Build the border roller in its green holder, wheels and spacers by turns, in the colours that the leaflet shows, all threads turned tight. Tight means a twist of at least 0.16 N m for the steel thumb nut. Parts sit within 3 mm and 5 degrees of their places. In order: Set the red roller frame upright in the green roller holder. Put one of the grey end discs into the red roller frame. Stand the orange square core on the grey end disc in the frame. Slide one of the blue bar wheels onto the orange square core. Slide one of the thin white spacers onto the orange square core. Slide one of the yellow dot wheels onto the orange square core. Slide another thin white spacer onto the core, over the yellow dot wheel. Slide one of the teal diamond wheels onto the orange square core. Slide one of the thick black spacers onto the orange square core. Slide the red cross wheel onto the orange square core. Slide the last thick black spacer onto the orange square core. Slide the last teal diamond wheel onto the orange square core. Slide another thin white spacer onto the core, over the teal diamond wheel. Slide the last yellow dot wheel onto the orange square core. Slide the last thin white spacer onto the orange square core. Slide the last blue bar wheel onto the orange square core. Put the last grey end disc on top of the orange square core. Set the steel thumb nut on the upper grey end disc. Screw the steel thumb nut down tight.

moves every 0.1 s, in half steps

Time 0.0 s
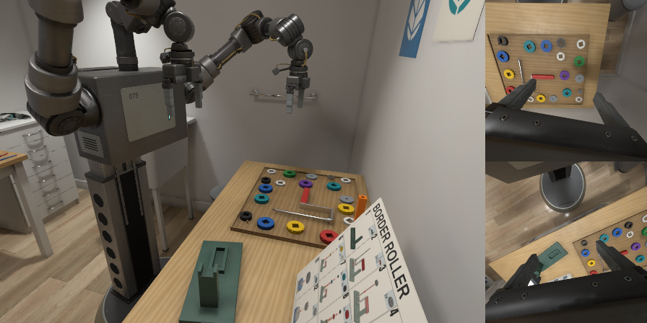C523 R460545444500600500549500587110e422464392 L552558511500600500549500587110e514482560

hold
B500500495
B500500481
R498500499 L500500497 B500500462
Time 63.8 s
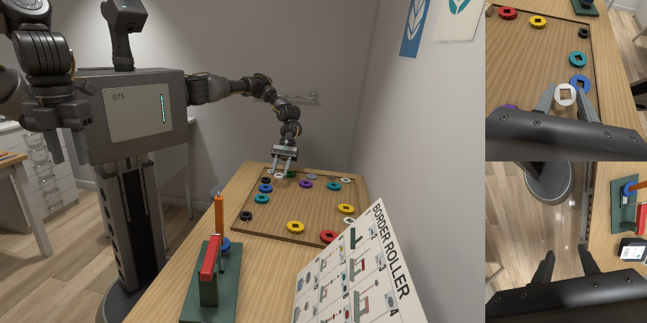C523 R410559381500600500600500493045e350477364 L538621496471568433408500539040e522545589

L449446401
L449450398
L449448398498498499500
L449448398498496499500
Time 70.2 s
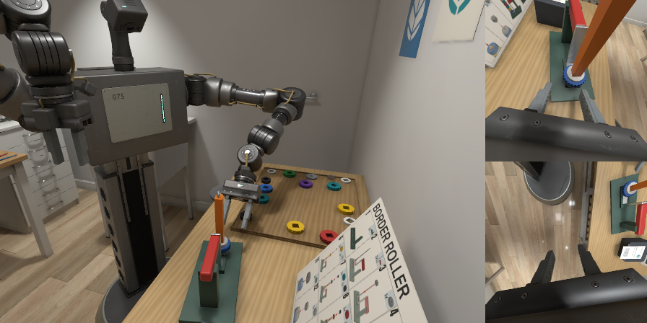C523 R410559380500600500600500493045e350477364 L495620408477568430405500531053e547550504

L617502547500500500505e515482595
L622504541e508482579
L619502538500500500503
L619502541
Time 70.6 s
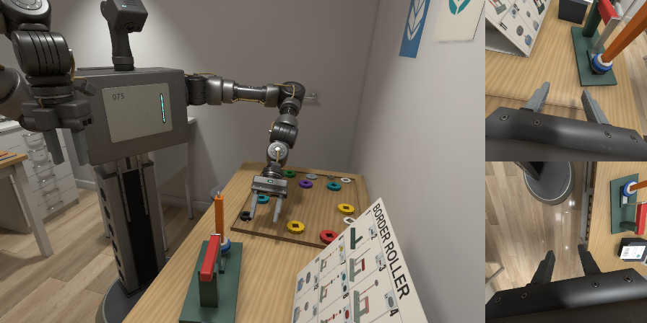C523 R411559380500600500600500493045e350477364 L520620418477568430405500531061e549547520

L615508540500502500503
L610516539
L591528534
L567538526
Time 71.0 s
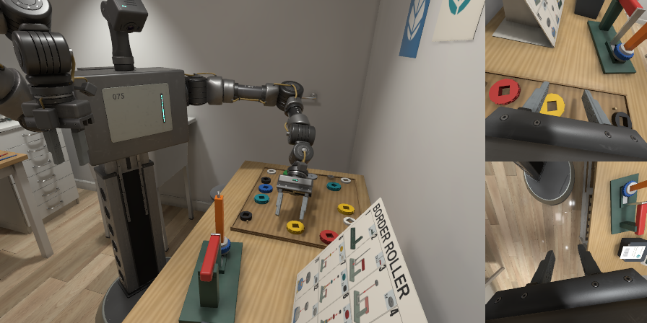C523 R411559380500600500600500493045e350477364 L540624425476568431405500532064e549547529

L542540519
L524534512
L513520506
hold
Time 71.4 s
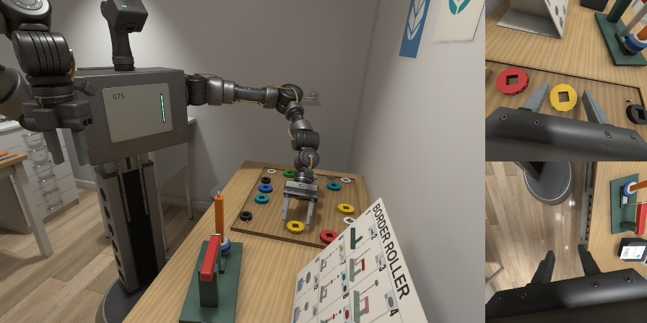C523 R411559380500600500600500493045e350477364 L545630427476568431405500532064e549551529

hold
hold
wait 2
L500514500
L502528501
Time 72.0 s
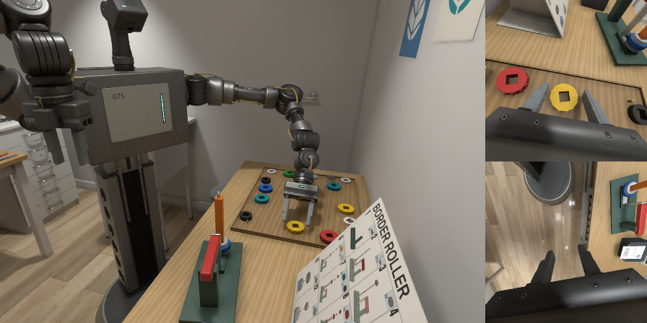C523 R411559380500600500600500493045e350477364 L545631427477568431405500532064e549551529

L500532503
L502522501
L500510500
L499506502
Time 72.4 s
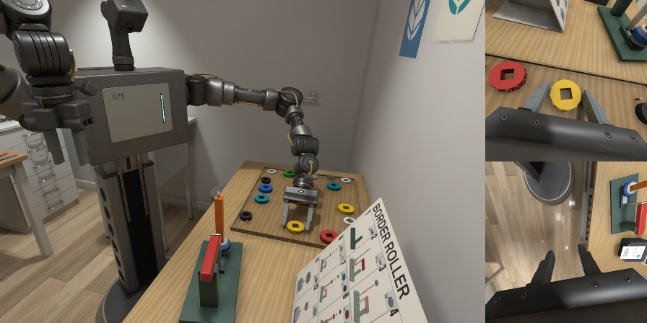C523 R411559380500600500600500493045e350477364 L545635427476568431405500532064e548554528

hold
hold
hold
L500498500500498500460
L500498500500500500460
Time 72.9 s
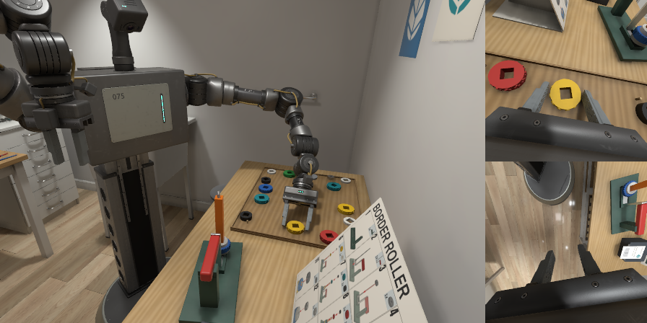C523 R411559380500600500600500493045e350477364 L545635427477568431405500532064e548554528

L500498500500500500460
L500500500500500500460
L500500500500500500490
L500500500500500500490
L500488500500500500490
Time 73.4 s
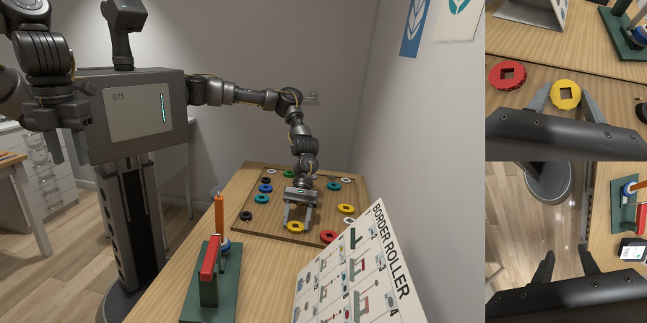C523 R411559380500600500600500493045e350477364 L545635427477568431405500532056e548554528

L498466499
L489440494e504460508
L470418483e505454504
L448410472e505450494
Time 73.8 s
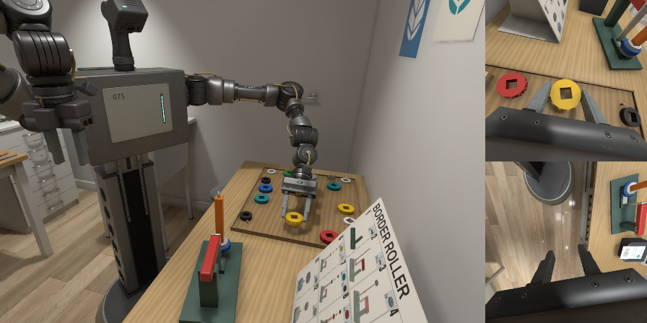C523 R411559380500600500600500493045e350477364 L542623425477568430405500532056e549548530

L430410463502502501500e504458485
L422416459e505458475
L419418457500502500500
L419416454500502500500
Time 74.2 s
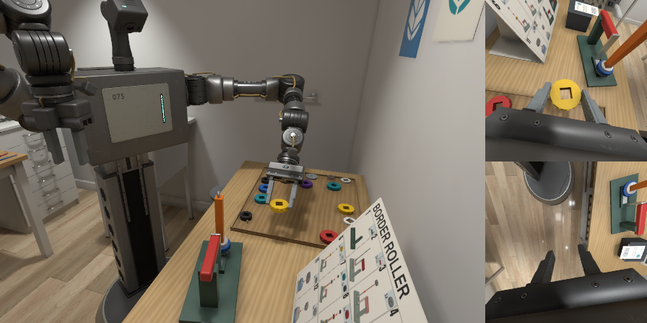C523 R411559380500600500600500493045e350477364 L527607418476568431405500532056e549540526

L417420456
L417418456500502500500
L419418457
L417418456500502500500e488440439
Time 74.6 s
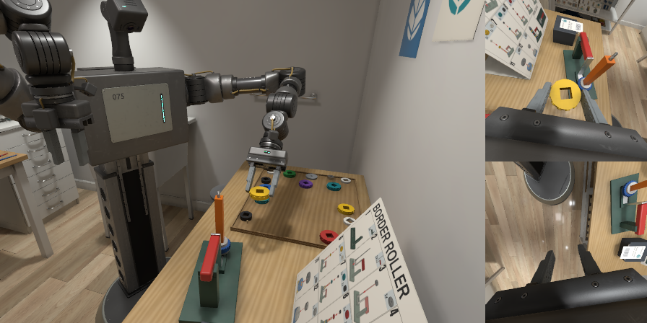C523 R411559380500600500600500493045e350477364 L512592409476568431406500533056e549532516

L417418456e484434435
L417428456500502500500e479438431
L416444457
L424470461500502500500
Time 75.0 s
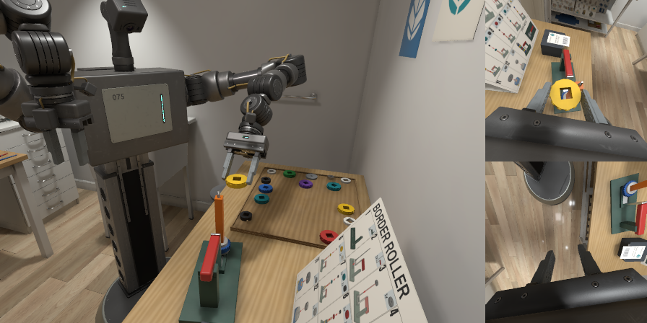C523 R410559380500600500600500493045e350477364 L498580402475568431406500534056e545520503

L433494465
L452508473
L467512483
L482508490
